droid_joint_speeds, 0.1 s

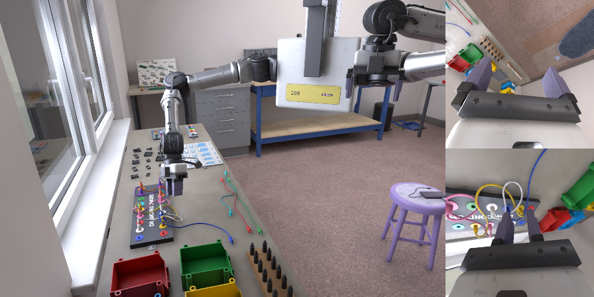R joints 76 60 -107 94 74 -39 57, 548 -358 113, 34 19 -92, 22 93 28, 26. L joints 107 51 -83 117 109 -103 69, 429 221 482, 0 0 -100, 0 100 0, 94. Torso joints 355. Base. Camera 1225 250 634, -80 -47 -37, -49 87 -4

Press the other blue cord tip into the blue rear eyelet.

[-0.12, -0.12, 0.17, -0.06, 0.66, -0.01, -0.02, 0.72, 0.00, 0.00, 0.00, -0.01, 0.00, 0.00, -0.01, 0.00, 0.000, 0.000, 0.000, 0.00]
